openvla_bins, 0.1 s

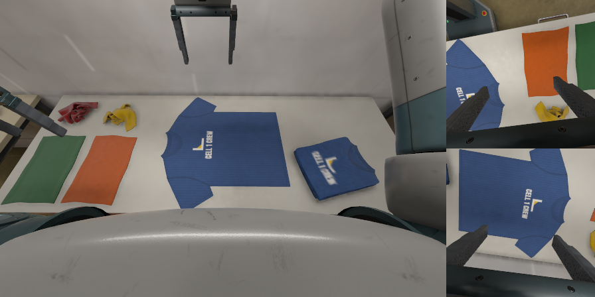R -47 -284 493, 0 47 88, -100 0 0, 128. L -527 -49 442, 4 45 89, -100 -1 5, 128. Base. Head 0 62. Camera 1627, 0 -47 -88

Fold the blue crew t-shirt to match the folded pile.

128 128 128 128 128 128 255 126 128 137 130 133 131 255 128 128 128 128 128
